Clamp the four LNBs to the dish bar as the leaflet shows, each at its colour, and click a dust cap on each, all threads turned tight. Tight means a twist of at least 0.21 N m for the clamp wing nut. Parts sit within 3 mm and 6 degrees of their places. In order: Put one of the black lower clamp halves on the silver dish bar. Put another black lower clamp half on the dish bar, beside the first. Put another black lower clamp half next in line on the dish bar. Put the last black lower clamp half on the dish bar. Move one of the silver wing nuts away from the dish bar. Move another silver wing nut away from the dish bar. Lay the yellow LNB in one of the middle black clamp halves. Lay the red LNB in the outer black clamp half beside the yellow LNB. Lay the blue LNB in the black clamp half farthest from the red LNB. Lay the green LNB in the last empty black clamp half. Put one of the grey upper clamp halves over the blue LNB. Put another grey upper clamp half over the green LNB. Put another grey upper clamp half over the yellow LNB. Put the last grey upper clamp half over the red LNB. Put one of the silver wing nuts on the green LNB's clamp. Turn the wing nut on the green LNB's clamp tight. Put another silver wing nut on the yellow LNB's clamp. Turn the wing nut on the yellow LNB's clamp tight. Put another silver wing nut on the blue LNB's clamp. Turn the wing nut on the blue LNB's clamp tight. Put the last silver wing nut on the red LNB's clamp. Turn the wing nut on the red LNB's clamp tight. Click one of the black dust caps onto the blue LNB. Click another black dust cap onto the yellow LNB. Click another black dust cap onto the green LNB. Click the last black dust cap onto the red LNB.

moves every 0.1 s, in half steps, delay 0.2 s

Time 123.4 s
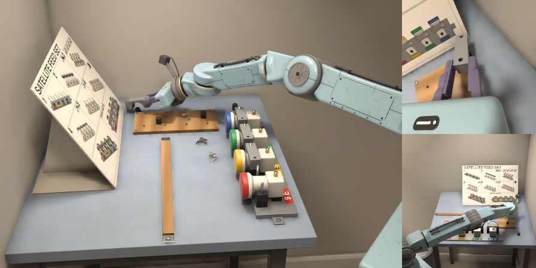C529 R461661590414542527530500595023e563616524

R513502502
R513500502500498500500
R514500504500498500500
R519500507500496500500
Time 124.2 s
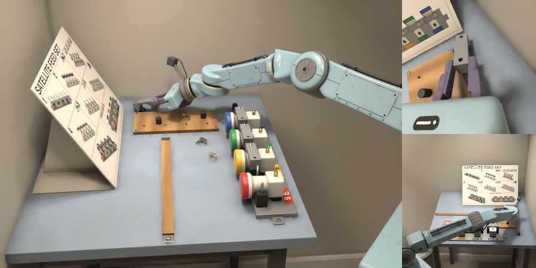C529 R468663593413542524526500596023e569615528

R531500508500492500500
R531500508500492500500
R528500508500492500500
R530500511500492500500
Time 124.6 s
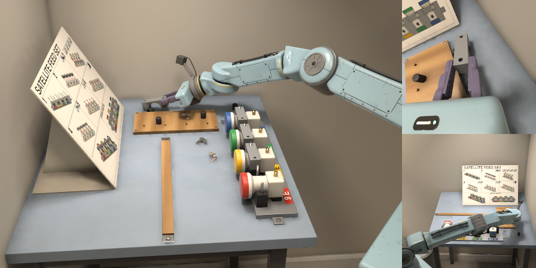C529 R474663595411542519521500598023e575614531

R532500509500492500500
R532500509500494500500
R533500508500494500500
R535500510499492498500
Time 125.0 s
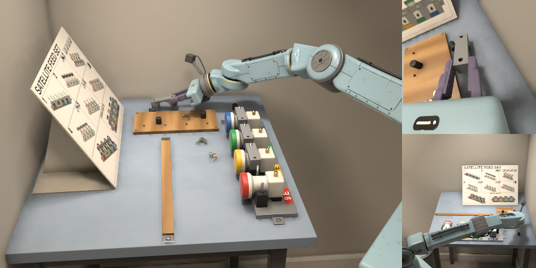C529 R481663596410542513515500599023e580613534

R533500511500492500500
R533502511500492500500
R535502510500492500500
R533500508500492500500
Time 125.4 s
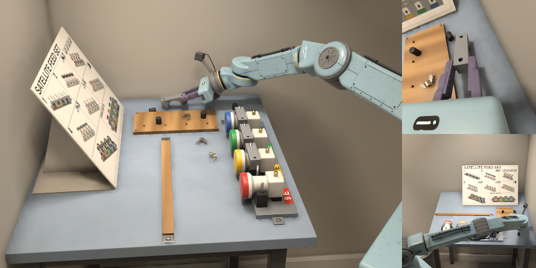C529 R488663599410542508509500600023e585613536

R532500509498494501500
R525500507498496501500
R521500506500496500500
R518498506
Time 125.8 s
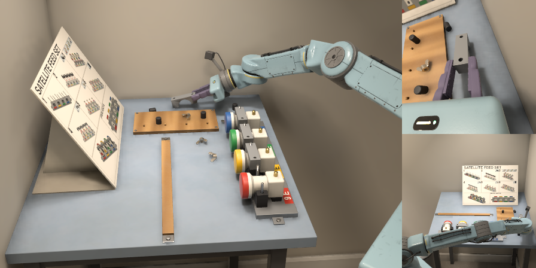C529 R496663601409542503504500600023e589614538

R517500504
R515500503500498500500
R514500504
R505494503
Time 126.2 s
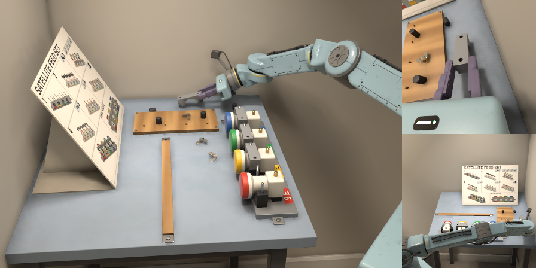C529 R500663602409542502502500600023e592613539

R497488500
R495480497
R498476494
R500472482500500497500
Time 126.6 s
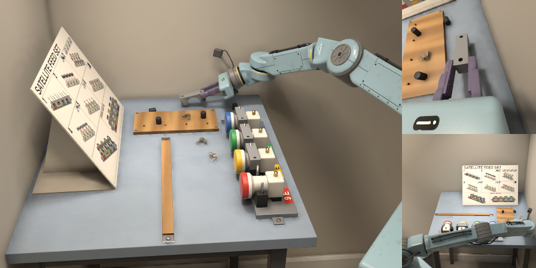C529 R501662602409542501501500600023e593612539

R502476469e527448500
R503486476500500497500e523466502
hold
hold
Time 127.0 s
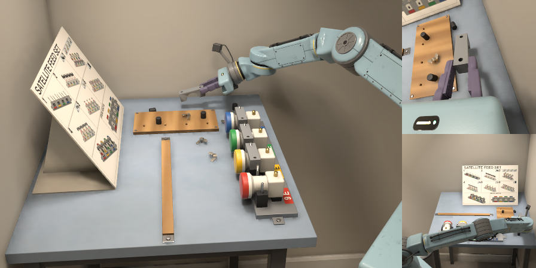C529 R501656598410543501501500600023e596604539

R499500498
R496500498
R480502496500502500500
R458504491500506500500
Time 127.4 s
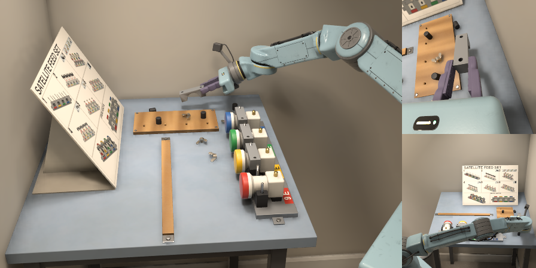C529 R502656597410544501501500600023e597603539

R426506485501510502500
R402506482500514503500
R395508480500514503500
R408508482501512502500
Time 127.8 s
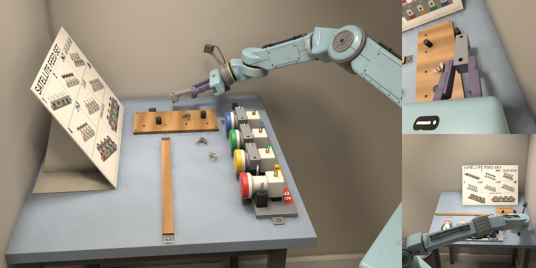C529 R492657595410544505505500600023e590604537

R437512488501510502500
R468516493
R492520499
R500522500
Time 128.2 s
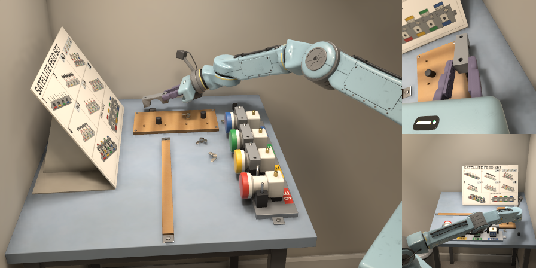C529 R473659591411543513514500599023e574611531

R507514502
R514502504
R517498501500498500500
R516500500500496500500
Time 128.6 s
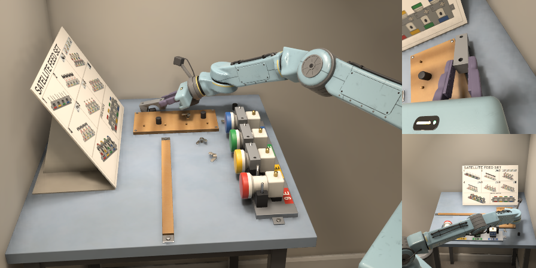C529 R472663591410542513515500599023e573615530

R521500503500494500500
R528500505499494498500
R531500505499492498500
R532500504500490497500
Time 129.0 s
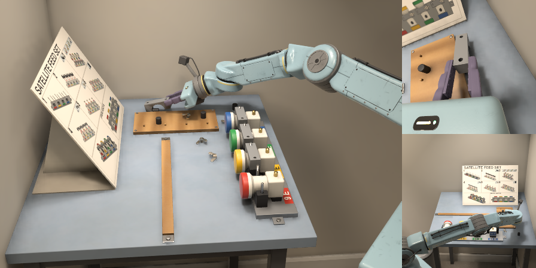C529 R476663592410542511512500599023e577613532

R535500504500490497500
R536498505499490498500
R538498507499492498500
R538500504500492497500
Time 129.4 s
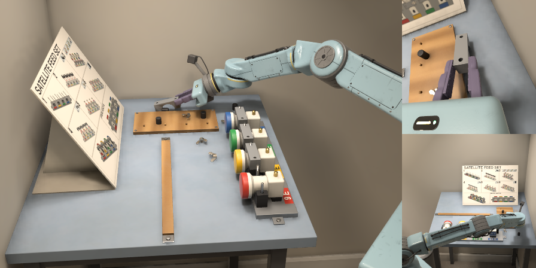C529 R484663593410544505506500600023e582611535

R541498504500492497500e535492512
R544498504500492497500
R545498506499494496500
R542498503500494494500
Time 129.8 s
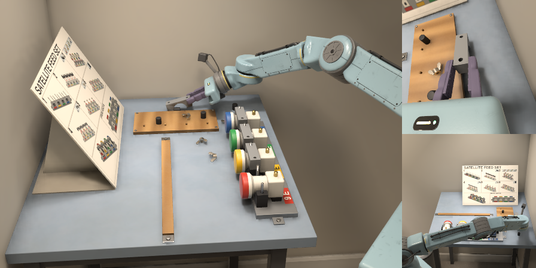C529 R492662594411545499499500600023e588609537

R542498503
R545498503500496497500
R545498503499498496500
R544498502
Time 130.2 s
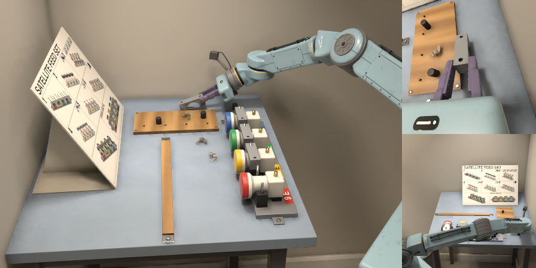C529 R502662595412548496495500600023e595605539

R544498502500500497500
R545498503500498497500
R544500502500498497500
R540500500500500497500
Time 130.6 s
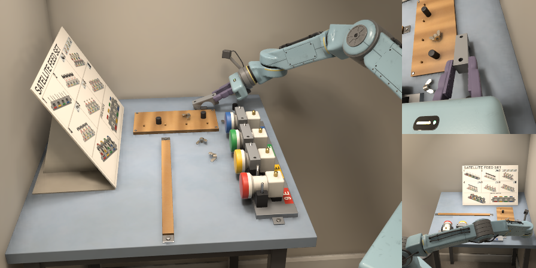C529 R512662595414550495495501600023e602601540

R533498501
R525498502
R520502501
R517500501
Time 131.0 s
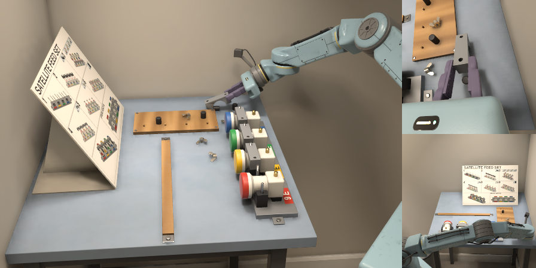C529 R520661596414552495494500600023e609597541

R507494499
R497488500
R494478500
R495472494
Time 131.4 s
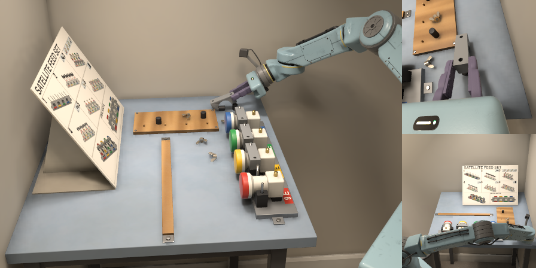C529 R524661596415552495494501600023e611596541

R501470470
R505474451e531452489
R505486464e523470493
Re509492498
